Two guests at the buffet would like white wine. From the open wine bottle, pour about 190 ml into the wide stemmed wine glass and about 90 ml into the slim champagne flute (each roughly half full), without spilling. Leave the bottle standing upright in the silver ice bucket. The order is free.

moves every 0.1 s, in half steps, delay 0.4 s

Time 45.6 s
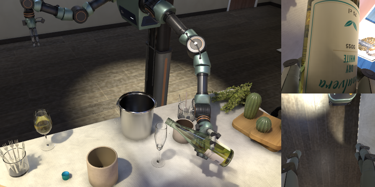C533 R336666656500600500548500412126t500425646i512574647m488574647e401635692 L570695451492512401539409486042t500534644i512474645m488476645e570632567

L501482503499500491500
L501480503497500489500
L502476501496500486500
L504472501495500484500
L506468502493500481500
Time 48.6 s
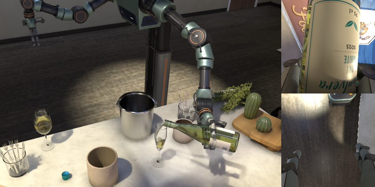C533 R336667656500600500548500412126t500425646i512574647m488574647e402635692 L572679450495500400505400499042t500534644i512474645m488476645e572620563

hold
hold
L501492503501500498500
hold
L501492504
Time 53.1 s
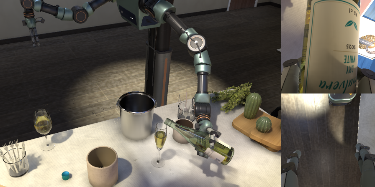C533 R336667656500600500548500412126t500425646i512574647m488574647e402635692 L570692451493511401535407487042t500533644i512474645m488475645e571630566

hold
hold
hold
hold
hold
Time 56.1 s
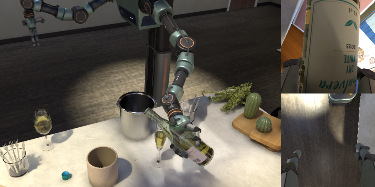C533 R336667655500600501548500412126t500425646i512574647m488574647e402635692 L546667426521513403567426505042t500533644i512474645m488475645e553629554

L418490562498488518500
L421492565498490518500
L422498568500490519500
L428500568499492516500
L427506571499494516500i500516496m500511499
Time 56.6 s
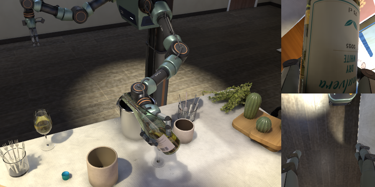C533 R336667656500600500548500412126t500425646i512574647m488574647e402635692 L518662436534519408580443518042t500533644i512474645m488476645e544637554

L430508570501494517500
L432510571501494517500
L432516571499496516500
L432522571499498516500
L432526569501498517500
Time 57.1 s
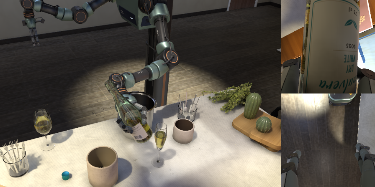C533 R336667656500600500548500412126t500425646i512574647m488574647e402635692 L497664454539523411587458526041t500533644i512474645m488476645e534648560

L433532567501500517500
L437538562501500517500
L438544556500502519500
L440552550498504518500
L443562541498506518500
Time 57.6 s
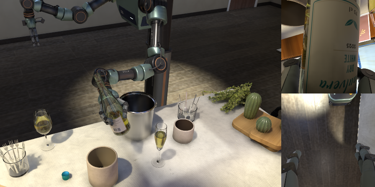C533 R336667656500600500548500412126t500425646i512574647m488574647e402635692 L479670470538528412591471530041t500533644i512474645m488476646e520660570

L446570533498508518500
L449576522498510518500
L457578512499510516500
L467574504498510512500
L479566502500508508500
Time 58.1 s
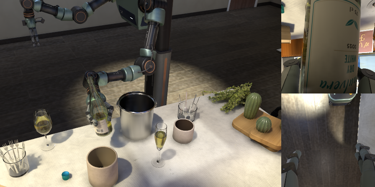C533 R336667656500600500548500412126t500425646i512574647m488574647e402635692 L460687485530533410595488528041t500534644i512474645m488476646e508667583

L489548501500504506500
L497536501
L499524502
L499514504504502501500
L501504504
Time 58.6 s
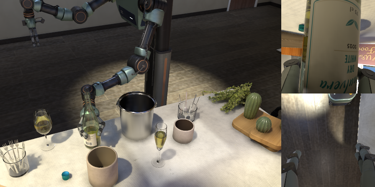C533 R335667656500600500548500412126t500425646i512574647m488574647e402635692 L448709487519533407598501520041t500534644i512475645m488476646e499668588

hold
L503502503502500501500
hold
L501504503500500500500t500484496i500511497m500508498
L503498505t500494499i500504499m500503499
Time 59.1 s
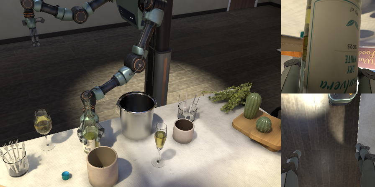C533 R336667656500600500548500412126t500425646i512574647m488574647e402635692 L447716487517533407598503519041t500534644i512475645m488476646e495666587

L501492509t500501500i500499500m500499500
L502492507t500501500i500498500m500497501
L502492507t500502500i500497500m500496501
Lt500502500i500496500m500496500
L501494504t500512500i500483500m500481500
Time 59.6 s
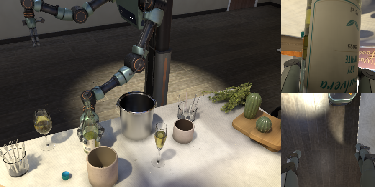C533 R336667656500600500548500412126t500425646i512574647m488574647e402635692 L447716487517532407598503519041t500534644i512475645m488477645e495666587

Lt500519501i500473500m500472500
L501496503t500515501i500480501
L501486503498500499500t500505501i500491500m500490500
L501470503496498499500t500498500m500501500
L503454505494498498500m500503500
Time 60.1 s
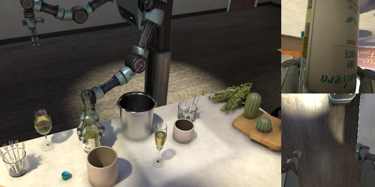C533 R335667656500600500548500412126t500425646i512574647m488574647e402635692 L447715488517532407598503519051t500539644i512470646m488471646e496667588

L501440509492498498500
L500430515492498498500
L497426522490496497500
L497428529490496497500
L495428528490496497500
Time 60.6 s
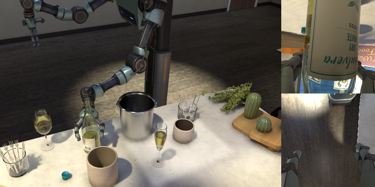C533 R335667656500600500548500412126t500425646i512574647m488574647e402635692 L447709489518530406598502520086t500552645i512450646m488449646e498668589

L496428526490496497500
L497428524489498496500
L499438516490498497500
L501446509492496498500
L501458504494498498500
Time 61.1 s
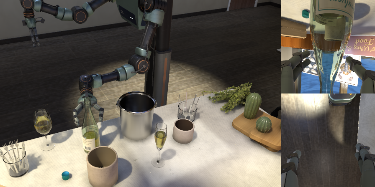C533 R336667656500600500548500412126t500425646i512574647m488574647e402635692 L446692494521523405598502522085t500551645i512450646m488449646e501670593

L501470503
L502482501498498499500
hold
L501498503498500499500
hold
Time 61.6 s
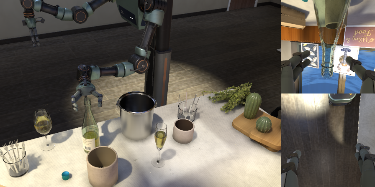C533 R335667656500600500548500412126t500425646i512574647m488574647e402635692 L445675498524515404597500524085t500551645i512450646m488449646e500671595

hold
hold
hold
L502500501
L503502499
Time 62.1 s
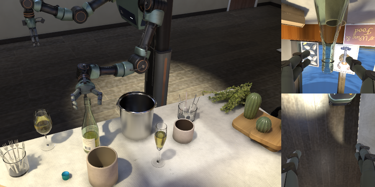C533 R335667656500600500548500412126t500425646i512574647m488574647e402635692 L445673498525514404597500525085t500551645i512450646m488449646e500671595

hold
hold
hold
L501496504t500497500i500505500m500506500
L498496506
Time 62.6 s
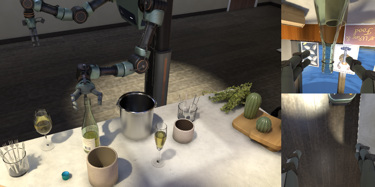C533 R336667656500600500548500412126t500425646i512574647m488574647e402635692 L445673498525514404597500525085t500551645i512450646m488449646e500671594

Lt500497500i500505500
Lt500497500i500505500m500505500
Li500505500m500505500
Lt500497500i500505500m500505500
Lt500497500i500505500m500505500
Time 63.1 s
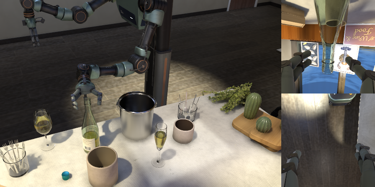C533 R336667656500600500548500412126t500425646i512574647m488574647e402635692 L445673498524514404597500525080t500550645i512453646m488453646e499671595

Lt500496500i500505500m500505500
Lt500495500i500505500m500505500
Lt500495500i500505500m500505500
Lt500495500i500505500m500505500
Lt500495500i500505500m500505500
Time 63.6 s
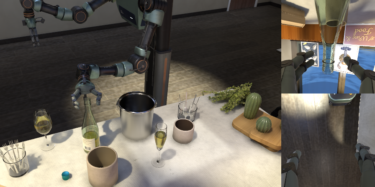C533 R336667656500600500548500412126t500425646i512574647m488574647e402635692 L445673498525514404597500525069t500546645i512459646m488460646e499671595

Lt500495500i500505500m500505500
Lt500495500i500505500m500505500
Lt500495500i500505500m500505500
Lt500495500i500505500m500505500
Lt500495500i500505500m500505500
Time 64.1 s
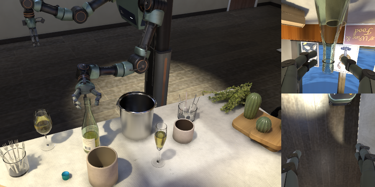C533 R336667656500600500548500412126t500425646i512574647m488574647e402635692 L445673498525514404597500525055t500539645i512466646m488467646e499671595

Lt500495500i500505500m500505500
Lt500495500i500505500m500505500
Lt500495500i500505500m500505500
Lt500495500i500505500m500505500
Lt500495500i500505500m500505500
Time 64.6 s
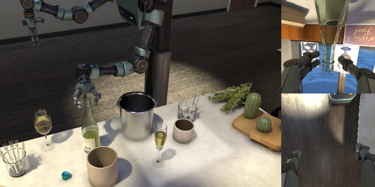C533 R336667656500600500548500412126t500425646i512574647m488574647e402635692 L445673498525514404597500525041t500532645i512473646m488474646e499671595

Lt500495500i500505500m500505500
Lt500495500i500499500m500499500
Lt500496499i500503499m500503499
Lt500488495i500511496m500510496
Lt500481491i500519493m500518493
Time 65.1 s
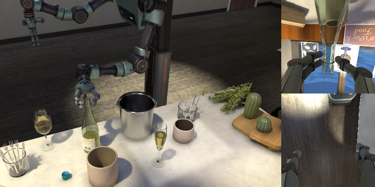C533 R335667656500600500548500412126t500425646i512574647m488574647e402635692 L445673498524514404597500525027t500524645i512480647m488480647e499671595

Lt500479491i500520493m500519493
Lt500479491i500519493m500519493
hold
hold
L504494501
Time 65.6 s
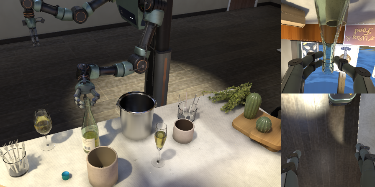C533 R335667656500600500548500412126t500425646i512574647m488574647e402635692 L445673498524514404597500525022t500521645i512481646m488482646e499671595

L504488501
L502478501
L501470503
L501462504
L501462504
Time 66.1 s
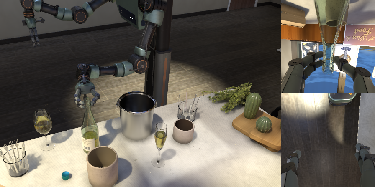C533 R335667656500600500548500412126t500425646i512574647m488574647e402635692 L445673498524514404597500525021t500520645i512482646m488482646e499671595

L501468504
L503476503
L503486503
hold
hold
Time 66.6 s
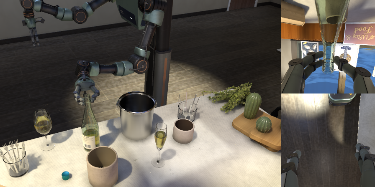C533 R336667656500600500548500412126t500425646i512574647m488574647e402635692 L445668498524514404597500525021t500520645i512482646m488482646e499670594

hold
L501492504
L500490506
hold
L503492505
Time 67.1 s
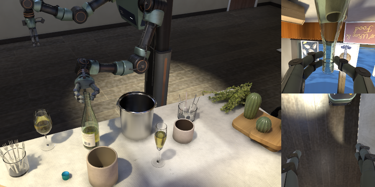C533 R335667656500600500548500412126t500425646i512574647m488574647e402635692 L445665498525514404597500525021t500520645i512482646m488482646e499670593

hold
hold
L506484508
L509472511500498500500
L513458512500494500500
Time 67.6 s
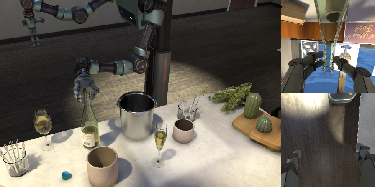C533 R335667656500600500548500412126t500425646i512574647m488574647e402635692 L445665498525514404597500525021t500521645i512482646m488482646e499670594

L514446515498494499500
L517436518498494499500
L519426521500492500500
L521414521500490500500
L523410522498490499500
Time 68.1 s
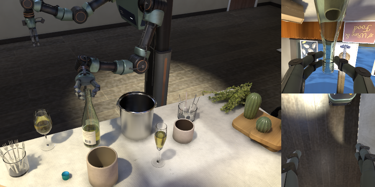C533 R335667656500600500548500412126t500425646i512574647m488574647e402635692 L446661499526514405596500527021t500520645i512482646m488482646e499670594

L526410525498490499500
L531410527498490499500
L537414530498490499500
L543420537498488499500
L552432541498488499500
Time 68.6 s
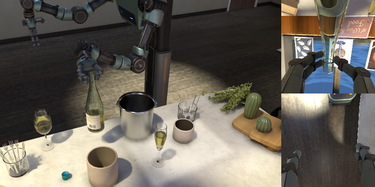C533 R335667656500600500548500412126t500425646i512574647m488574647e402635692 L451642504533514407594500534021t500521645i512482646m488482646e496668592

L558444548500488500500
L565458552500488500500
L569472553498488499500
L571486554498486499500
L572494556498486499500
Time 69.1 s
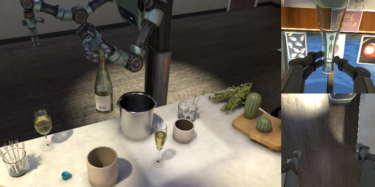C533 R335667656500600500548500412126t500425646i512574647m488574647e402635692 L462621512542514411590500543021t500521645i512482646m488482646e491666589

L565500552498488499500
L561504546500490500500
L549502538500492500500
L540502532498492499500
L528500524
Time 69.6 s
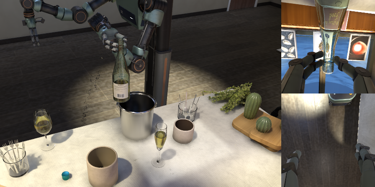C533 R336667656500600500548500412126t500425646i512574647m488574647e402635692 L481615526552514416585500553021t500521645i512482646m488482646e497669593

L520498517500496500500
L512496510
hold
hold
hold
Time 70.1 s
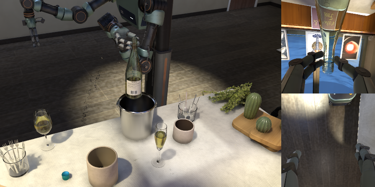C533 R336667656500600500548500412126t500425646i512574647m488574647e402635692 L493617535558514420581500558021t500521645i512482646m488482646e504673599

hold
L503508505
L503524505
L501544504
L501558504
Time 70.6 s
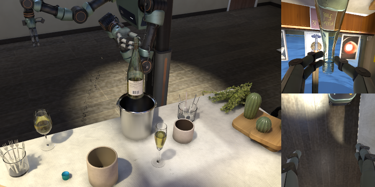C533 R336667656500600500548500412126t500425646i512574647m488574647e402635692 L495618537559514420581500559021t500521645i512482646m488482646e505673598

L501572503
L501584503
L503586505
L503588505
L501586504
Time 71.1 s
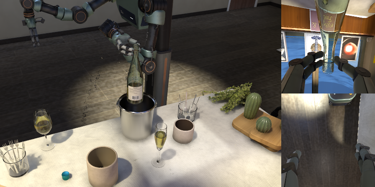C533 R336667656500600500548500412126t500425646i512574647m488574647e402635692 L495626537559514420580500559021t500521645i512482646m488482646e512676604

L501588504
L501574503
L501560503
L501544504
L501534504
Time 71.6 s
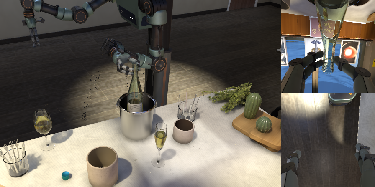C533 R336667656500600500548500412126t500425646i512574647m488574647e402635692 L495650537559514420580500559021t500521645i512482646m488482646e526678614

L501522504
L501514503
L503504503
hold
hold
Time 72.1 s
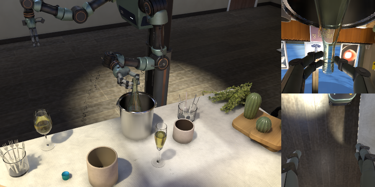C533 R336667656500600500548500412126t500425646i512574647m488574647e402635692 L495669537559514420580500559021t500521645i512482646m488482646e530678619

hold
Lt500485494i500514495m500514495
L499498502t500495499i500505499m500505499
L501496503t500501500i500499500m500499500
Lt500502500i500498500m500498500
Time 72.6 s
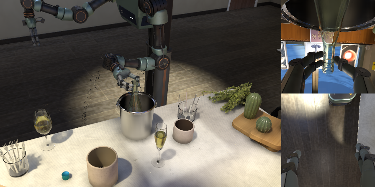C533 R336667656500600500548500412126t500425646i512574647m488574647e402635692 L495672537559514420581500559021t500521645i512482646m488482646e531678619

Lt500502500i500497500m500497500
Lt500503500i500496500m500496500
Lt500512500i500487500m500486500
L499498502t500520500i500480500m500479500
L493492508t500526500i500474500m500474500
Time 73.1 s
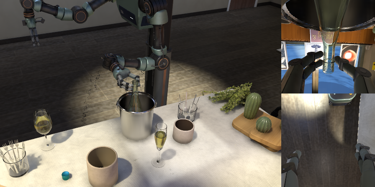C533 R336667656500600500548500412126t500425646i512574647m488574647e402635692 L495672537559514420580500559026t500523645i512480647m488481647e531678619

L484482518t500526500i500472500m500472500
L469472524t500521500i500478499m500478499
L453462523
L441456513
L437454501m500498500
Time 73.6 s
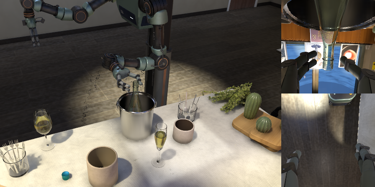C533 R336667656500600500548500412126t500425646i512574647m488574647e402635692 L494672537559514420580500559055t500538645i512466647m488465647e529678620

L435456492i500499500
L439460487t500499500
L446464485
L455470484
L464476487
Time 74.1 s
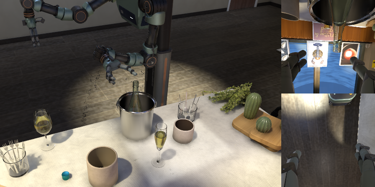C533 R335667656500600500548500412126t500425646i512574647m488574647e402635692 L480661541559514420580500559105t500562646i512440646m488440646e511677627

L476482490
L491492495
hold
L502498501
hold
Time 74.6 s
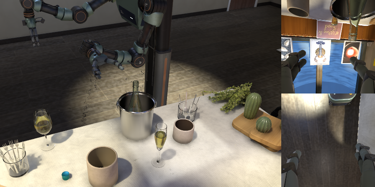C533 R335667656500600500548500412126t500425646i512574647m488574647e402635692 L466653537559514420580500560105t500562646i512439646m488439647e495674621

hold
hold
hold
hold
hold
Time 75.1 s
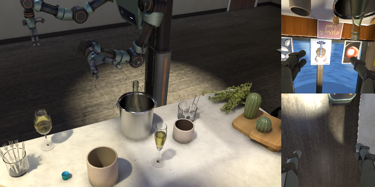C533 R336667656500600500548500412126t500425646i512574647m488574647e402635692 L464652536559514420580500559105t500562646i512439646m488439647e494674620

hold
hold
hold
hold
hold
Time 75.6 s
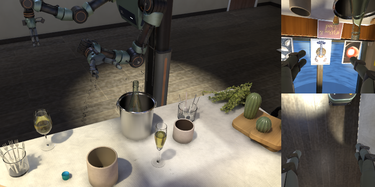C533 R335667656500600500548500412126t500425646i512574647m488574647e402635692 L464652536559514420580500559105t500562646i512439646m488439647e494674620

hold
hold
hold
hold
hold
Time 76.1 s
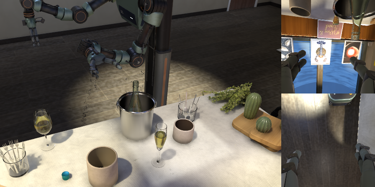C533 R335667656500600500548500412126t500425646i512574647m488574647e402635692 L464652536559514420580500559105t500562646i512439646m488439647e494674620

hold
hold
hold
hold
hold
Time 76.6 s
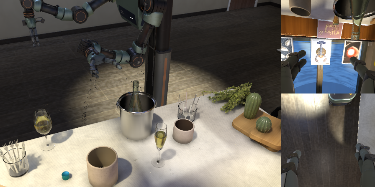C533 R335667656500600500548500412126t500425646i512574647m488574647e402635692 L464652536559514420580500559105t500562646i512439646m488439647e494674620

done
